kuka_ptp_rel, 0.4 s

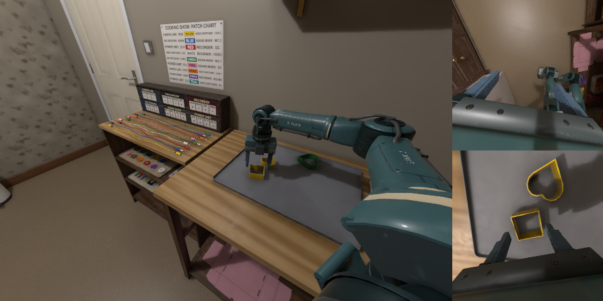R joints 87 66 -92 83 -91 85 60, 488 -436 60, 1 0 -100, -69 -73 -1, 70. L joints 8 113 12 105 118 -103 19, 332 434 296, 0 0 -100, 0 -100 0, 110. Torso joints 325. Base. Head -32 33. Camera 105 -47 474, 71 -44 -55, -53 -85 0

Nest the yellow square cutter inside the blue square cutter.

R: PTP_REL {A1 -2.09, A2 -0.61, A3 -0.24, A4 -1.85, A5 0.33, A6 -2.25, A7 -1.26}
